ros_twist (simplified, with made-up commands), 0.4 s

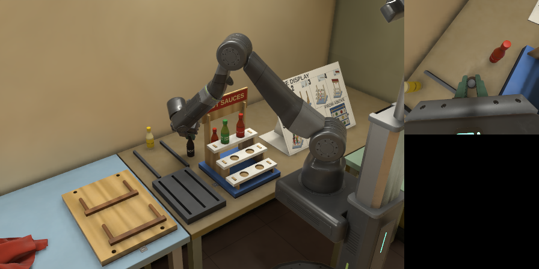R 609 212 917, 29 -41 -87, -81 -59 1, 17. Base. Camera -660 986 1844, 71 -47 -53, -56 -83 -3

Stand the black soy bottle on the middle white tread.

twist: {linear: {x: -0.035, y: 0.051, z: 0.087}, angular: {x: 0.00, y: 0.00, z: 0.00}}
gripper: {position: 0.000}
cmd_vel: {linear: {x: 0.000, y: 0.000}, angular: {z: 0.000}}
